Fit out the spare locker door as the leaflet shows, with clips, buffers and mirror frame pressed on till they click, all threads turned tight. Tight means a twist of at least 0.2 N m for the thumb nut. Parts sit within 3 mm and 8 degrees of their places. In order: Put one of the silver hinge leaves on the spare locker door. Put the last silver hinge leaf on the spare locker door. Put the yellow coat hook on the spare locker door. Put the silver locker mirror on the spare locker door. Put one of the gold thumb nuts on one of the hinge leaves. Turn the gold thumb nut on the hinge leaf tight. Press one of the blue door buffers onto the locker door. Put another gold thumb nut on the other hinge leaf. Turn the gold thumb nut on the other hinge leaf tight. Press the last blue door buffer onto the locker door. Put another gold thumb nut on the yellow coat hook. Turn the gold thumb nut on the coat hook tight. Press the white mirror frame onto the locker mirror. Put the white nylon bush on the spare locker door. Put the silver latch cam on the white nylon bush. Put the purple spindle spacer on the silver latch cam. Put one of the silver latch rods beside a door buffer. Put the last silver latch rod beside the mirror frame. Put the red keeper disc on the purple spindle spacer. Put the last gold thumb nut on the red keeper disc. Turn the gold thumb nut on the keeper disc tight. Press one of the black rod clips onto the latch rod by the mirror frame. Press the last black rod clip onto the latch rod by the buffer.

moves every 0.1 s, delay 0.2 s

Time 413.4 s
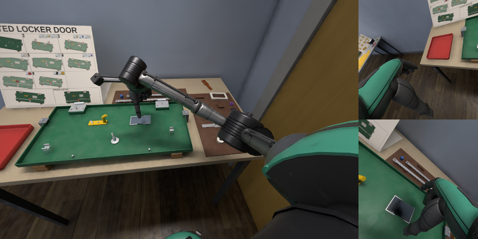C545 R466592370501600499483501598063t515493624i515599625m507544574r490540566l479539559e546570321 L369556261500600500576500435096t515512623i521394624m504394625r487393622l472396602e396520160 E470540

R550498511500488500500t500511500i500488500
R551498511500488500500t500512500i500488500
R551498510500488500500t500504500i500499500
R551499510499488500500t500510499i501493499m500500498r500501499l500500499
R551499511499489501500t500501500i500495500m499500500r500501500l501500500
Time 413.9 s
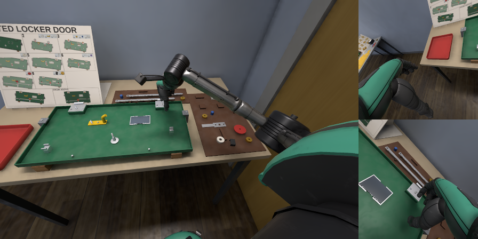C545 R491591376500600500463500593031t515514625i515577625m507544574r490540566l479539559e572568318 L369556261500600500576500435096t515512623i521394624m504394625r487393622l472396602e396520160 E470540

R552499511500489501500t500503500m500500501
R552499511500488500500t500503500i500497500m500500501
R551499511500488500500t501514498i501487498m500500498r500500498l500500498
R550503511500489500500t500501500i500499500m499500500r500499500l499500500e530461484
R547509510500489500500i499504501m500500501l500500501
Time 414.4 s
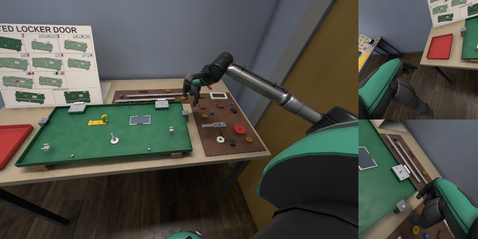C545 R519591382500600500443500582022t515520624i515572625m506543574r490541566l479539559e596556309 L369556261500600500576500435096t515512623i521394624m504394625r487393622l472396602e396520160 E470540

R534522507500489501500i499507501
R520534504500490501500
R509534502500492500500
R503526501500495500500
R500514500
